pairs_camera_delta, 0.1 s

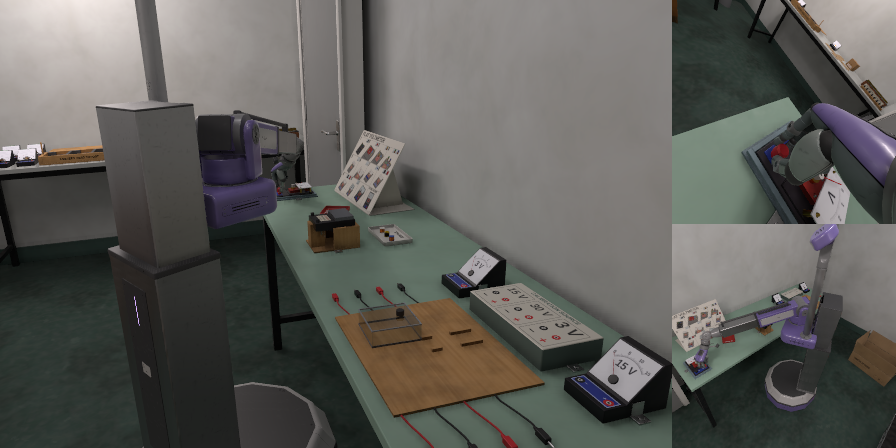R -245 -152 2321, 4 95 30, -64 -21 74, 12, tips 14 34 122, 24 61 123, 6 62 123, -8 31 75, -17 32 67. Base. Camera 606, -4 -95 -31

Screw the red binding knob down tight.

position x=-1 y=-1 z=+0 rotation rx=+1.3 ry=+24.6 rz=+7.7 grip=-12 thumb thumb_x=+2 thumb_y=+11 thumb_z=-4 index index_x=-1 index_y=-6 index_z=-1 middle middle_x=+0 middle_y=-8 middle_z=-3 ring ring_x=+0 ring_y=-1 ring_z=-4 little little_x=+1 little_y=-1 little_z=-4 | base forward=+0 left=+0 turn_left=+0.0
